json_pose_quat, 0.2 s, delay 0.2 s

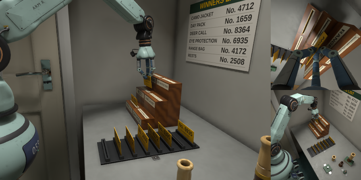R 553 255 202, 9 -4 -100, 100 0 9, 0, tips 0 -8 147, 6 4 147, -7 4 146. Base. Camera 232 -591 364, 28 93 -25, 96 -29 2
{"arm": {"position": [0.553, 0.255, 0.202], "rotation": [0.046, 0.706, 0.707, 0.015], "gripper": 0.000, "thumb": [0.000, -0.008, 0.147], "index": [0.006, 0.004, 0.147], "middle": [-0.007, 0.004, 0.146]}, "base": [0.000, 0.000, 0.000]}

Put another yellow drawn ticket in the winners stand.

{"arm": {"position": [0.553, 0.285, 0.185], "rotation": [0.045, 0.706, 0.707, 0.016], "thumb": [0.000, 0.003, 0.141], "index": [-0.004, -0.004, 0.141], "middle": [0.002, -0.003, 0.140]}}
